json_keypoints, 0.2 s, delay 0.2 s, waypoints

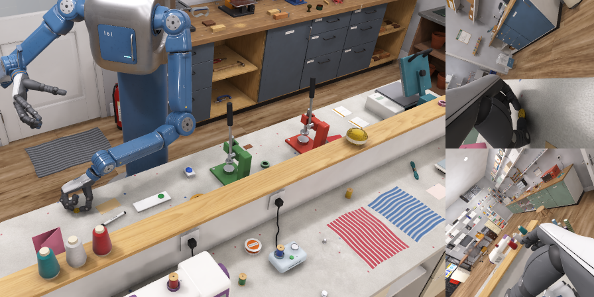R 685 -78 519, 9 96 -26, 98 -14 -17, 136, tips 21 -16 175, 30 148 177, 6 149 178, -18 150 173, -40 147 146. L 734 -22 2, 41 6 -91, -13 99 0, 9, tips 24 -44 155, 25 -87 157, 9 -61 96, -14 -57 85, -30 -57 77. Camera 2002 789 1486, -78 -11 -61, -19 98 7
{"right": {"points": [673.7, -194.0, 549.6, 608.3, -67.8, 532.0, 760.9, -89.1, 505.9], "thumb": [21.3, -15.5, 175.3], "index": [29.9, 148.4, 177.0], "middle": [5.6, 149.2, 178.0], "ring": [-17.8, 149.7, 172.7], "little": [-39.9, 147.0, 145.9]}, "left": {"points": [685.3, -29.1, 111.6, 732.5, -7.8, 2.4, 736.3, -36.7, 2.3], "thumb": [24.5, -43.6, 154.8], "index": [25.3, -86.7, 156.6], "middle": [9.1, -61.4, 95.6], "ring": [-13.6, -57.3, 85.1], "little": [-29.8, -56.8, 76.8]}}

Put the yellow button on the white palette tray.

{"right": {"points": [674.0, -193.9, 549.5, 608.7, -67.7, 531.7, 761.3, -89.1, 505.8], "thumb": [21.2, -15.5, 175.3]}, "left": {"points": [684.1, -26.9, 121.0, 732.7, -9.8, 12.1, 735.1, -29.6, 11.9], "thumb": [25.3, -48.4, 152.8], "index": [26.1, -82.6, 154.5], "middle": [9.1, -62.3, 92.6], "ring": [-13.8, -57.7, 83.6], "little": [-29.6, -57.4, 74.6]}}
